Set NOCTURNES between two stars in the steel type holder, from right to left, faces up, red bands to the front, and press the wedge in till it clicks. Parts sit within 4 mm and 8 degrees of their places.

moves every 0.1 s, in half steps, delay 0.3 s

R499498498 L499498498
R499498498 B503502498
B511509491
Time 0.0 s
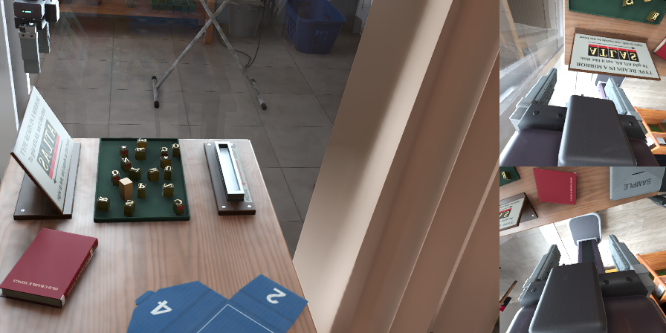C533 R413603405500600500512500401094e378491379 L407622517500600500512499401094e377508489

L499498498 B522517483
B532525475
B541531468
R506502504 B548537463
B551538461
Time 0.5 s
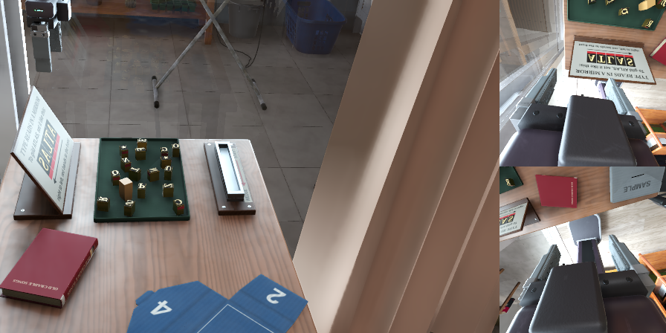C533 R417602406501600501508500400094e381491381 L415622518501600500509500400094e384508491

B551539460
B548536462
B544533465
B536528471
B526521479
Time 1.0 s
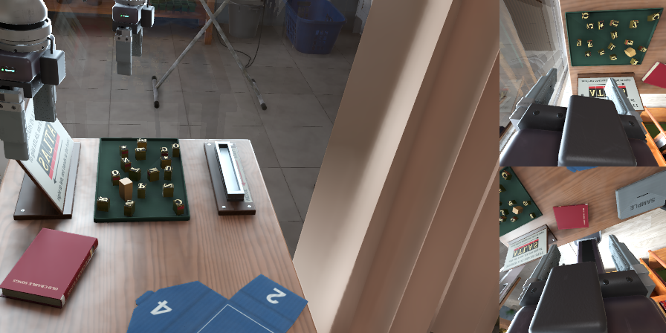C533 R442603416500600500495500400094e401491395 L456623527500600499495499400094e417508503

B515512488
hold
hold
hold
hold
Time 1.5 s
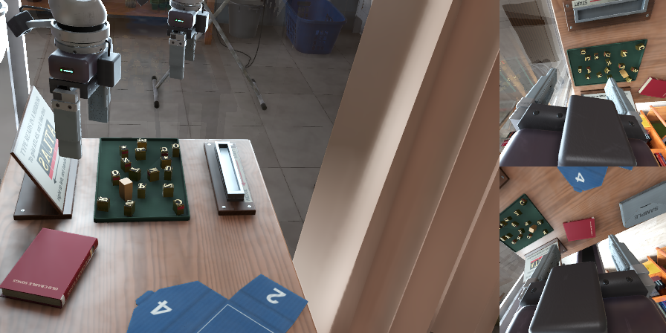C533 R457603419500600500487500401094e415491402 L479623529500600499487499401094e442507509

hold
hold
hold
hold
hold
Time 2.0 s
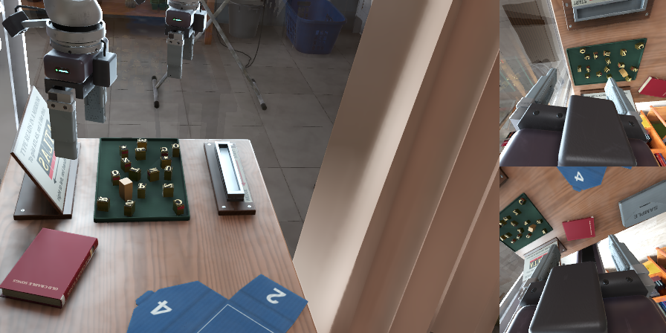C533 R456603419500600500487500401094e416491402 L478623529500600499487499401094e442508509

hold
L492506497500496500460
L483518496502492499460
L463544488502484499460
L445568485500476500477
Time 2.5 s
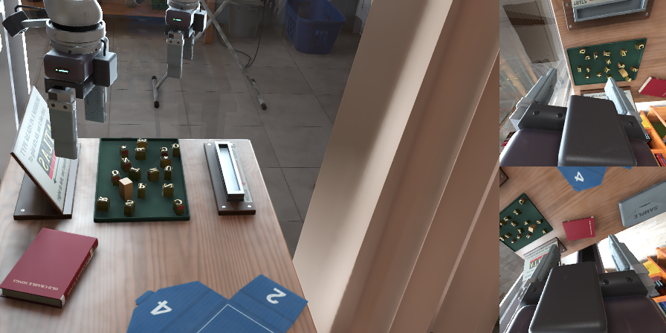C533 R456603419500600500487500401094e416491402 L478622529500600499487499401091e442508509

L433588481500470500500
L430598480500468500500
L432600479500468500500
L430600480500468500500
L433592481501468497500
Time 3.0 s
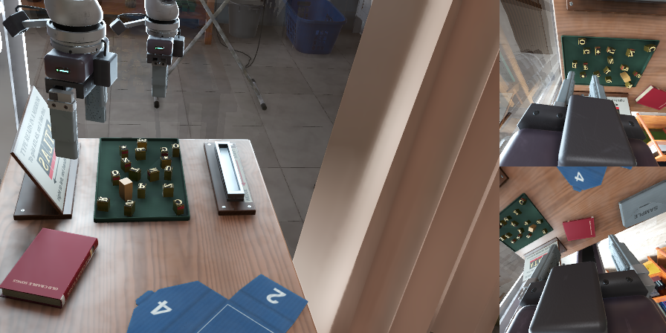C533 R456603419500600500487500401094e416491402 L466639525500600500507500400031e444514512

L437580481501472497500
L454554486500480500500
L474526493500488500500
L488510496
hold
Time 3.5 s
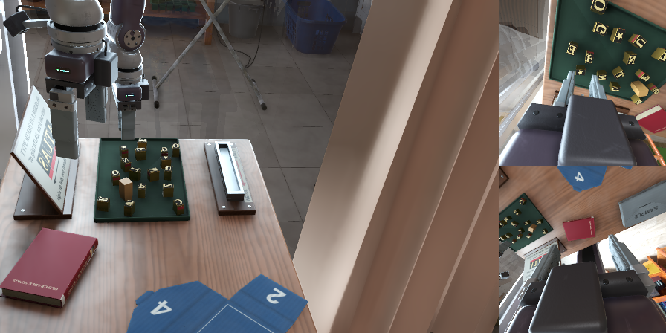C533 R456603419500600500487500401094e416491402 L449663521500600500534500406031e448534519

hold
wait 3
L497496497
hold
hold
hold
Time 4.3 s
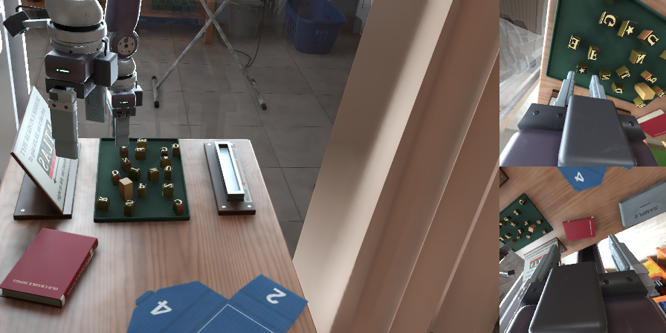C533 R456603419500600500487500401094e416491402 L447666520500600500537500407031e448538520

L498516501500494500500
L497532503500488500500
L497534503
L498524501
L497514499
L499506496
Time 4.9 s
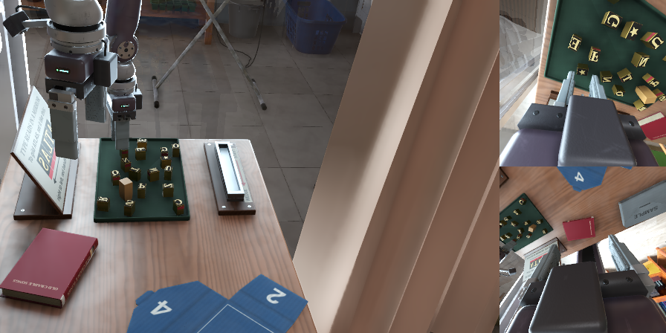C533 R456603419500600500487500401094e416491402 L447669520500600500541500409031e448541521

hold
L497498499
L497498499500500500469
hold
hold
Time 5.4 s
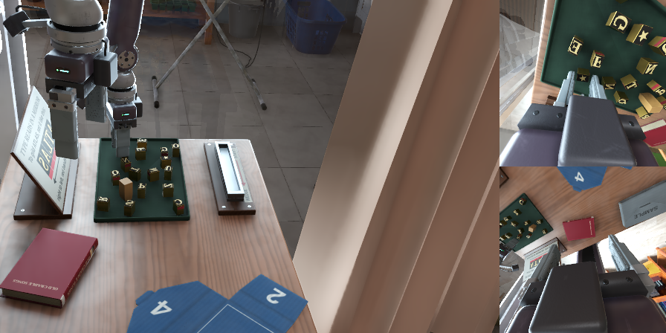C533 R456603419500600500487500401094e416491402 L447673520500600500542500409031e449545521

hold
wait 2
L497484499
L497468499
L502448499500498500500
L508438499500492500500
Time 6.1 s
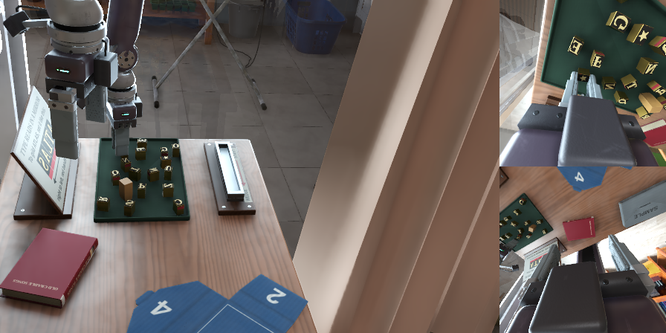C533 R456603419500600500487500401094e416491402 L447673520500600500542500409020e449545521

L534452504500476500500
L563478508500458500500
L590494513500442500500
L606498515502432499500
L611498515502428499500
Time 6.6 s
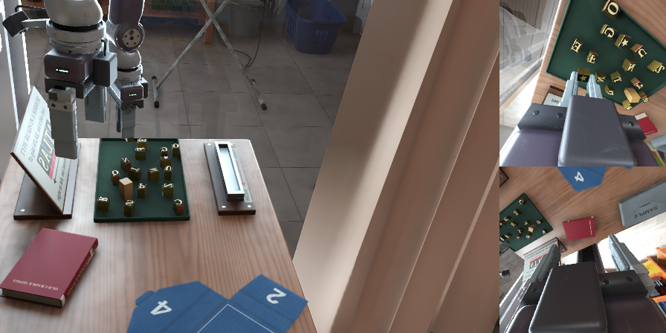C533 R455603419500600500487500401094e416491402 L452661521500600500552500415020e448534519

L613500515501426497500
L610500514501426497500
L610500514501426497500
L608498514501426497500
L601498513501432497500
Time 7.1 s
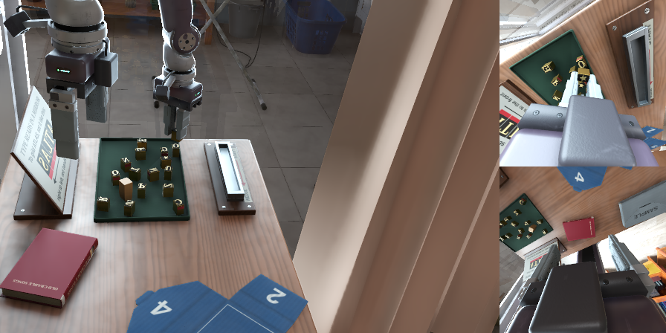C533 R456603419500600500487500401094e416491402 L480662525499600500592501461020e456538514

L572498509501452497500
L540498504501472497500
L515498501
L504498500499496498500
hold
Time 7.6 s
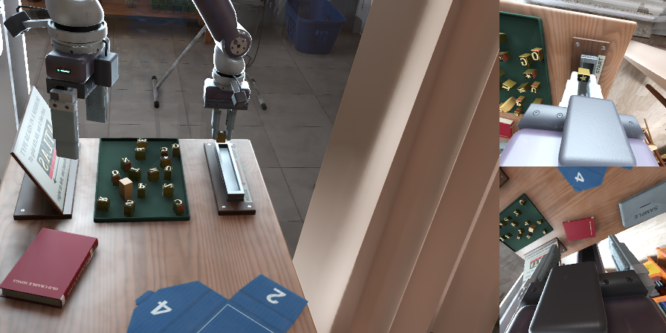C533 R456603419500600500487500401094e415491402 L504662529499600500599501515020e462551511

L497498499
hold
hold
hold
hold
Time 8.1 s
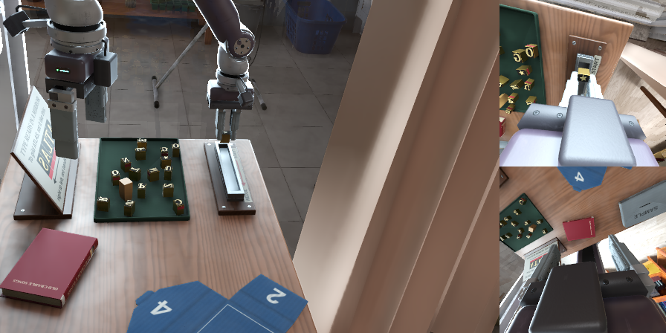C533 R456603419500600500487500401094e415491402 L505663529500600500598500519020e463552511

L496508501
L495518504
L497520503
L498518501
L497516499
L497512499
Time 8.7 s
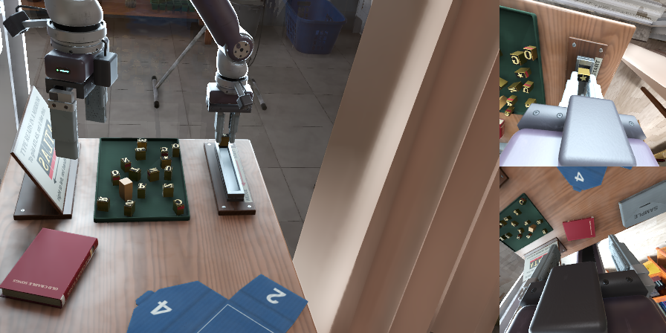C533 R456603419500600500487500401094e415491402 L505666530499600500598501518020e463556511

L497506503
L498502505
hold
hold
hold
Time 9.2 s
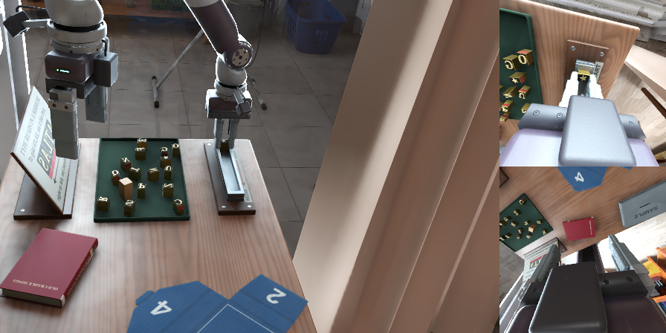C533 R456603419500600500487500401094e415491402 L505669530500600500598500518020e463559511

L498500501502500499510
hold
hold
L497496499
L497488497
L497474497
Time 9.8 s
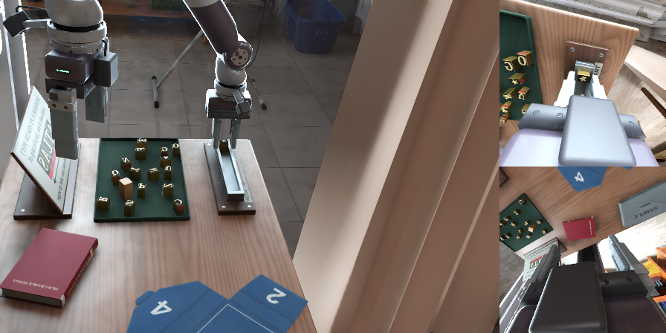C533 R456603419500600500487500401094e416491402 L505669531500600500598500518030e463559512

L492468497500504500500
L485472493500508500500
L462482485500520500500
L435492471500538500500
L413500463498552501500
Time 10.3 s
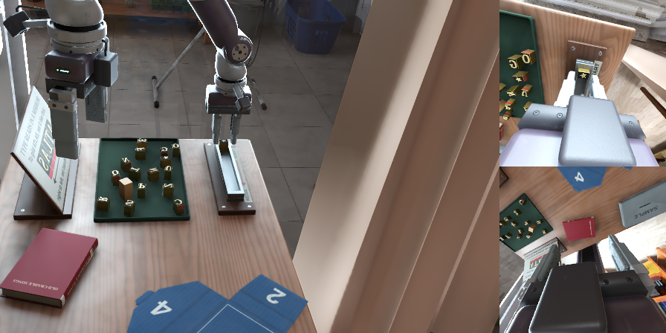C533 R456603419500600500487500401094e415491402 L504665531500600500599500516030e462553512

L403504458499556503500
L400506457501558502500
L399506455500560500500
L400506457498558501500
L401508459499558503500
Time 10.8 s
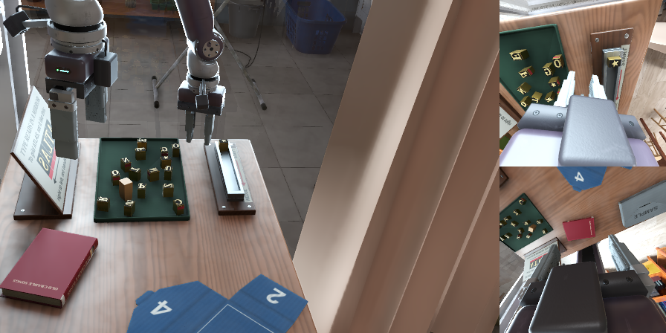C533 R456603419500600500487500401094e416491402 L485665522500600500597500478030e459542510

Re500502500 L403508458501556502500e497496499
L405506459500556500500
L423504467500544500500
L451500478500530500500
L473500487501516502500
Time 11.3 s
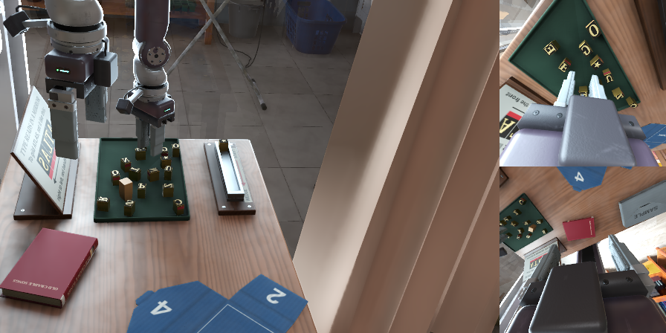C533 R456603419500600500487500401094e415491402 L462666513500600500576500435030e456539510

hold
hold
L497498499
hold
hold
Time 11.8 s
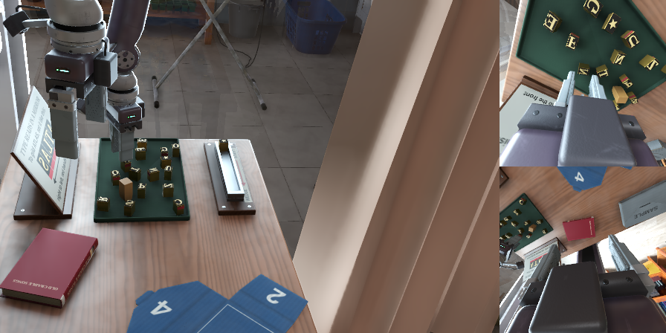C533 R456603419500600500487500401094e415491402 L450667508500600501558501418030e456540509

hold
L500510500
L498522501500498500500
L498526501
L500520500
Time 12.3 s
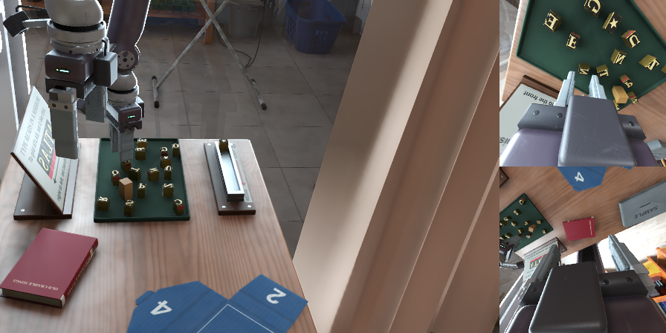C533 R456603419500600500487500401094e415491402 L450668508500600501558501418030e456541509

L497514499
L497508499499500498500
hold
hold
hold
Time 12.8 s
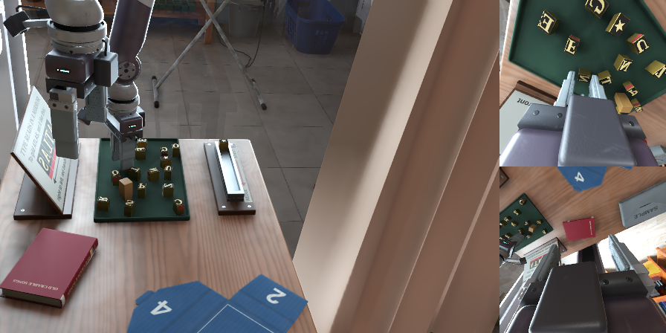C533 R456603419500600500487500401094e415491402 L450673508500600500559500419030e457545510

L499498498500500500470
hold
hold
hold
hold
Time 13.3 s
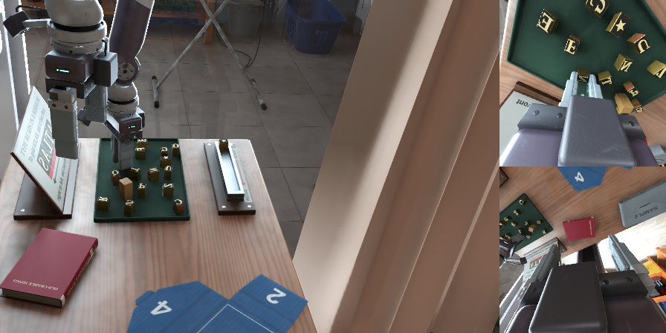C533 R456603419500600500487500401094e415491402 L450673508500600500559500419020e456546510

hold
L499484498
L504464500500496500500
L526440507500482500500
L554424518500468500500
L583434526501452502500
L600454532501440502500
L609476533500436500500
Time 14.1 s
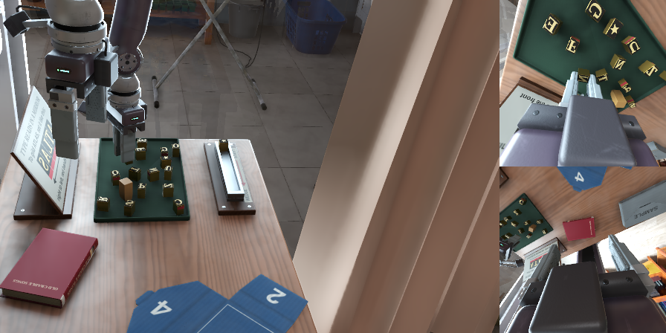C533 R456603419500600500487500401094e415491402 L453667509500600500563500422020e456539510

L610490535502436499500
L610498535501436497500
L608502536501436497500
L605512533501438497500
L597522529501442497500
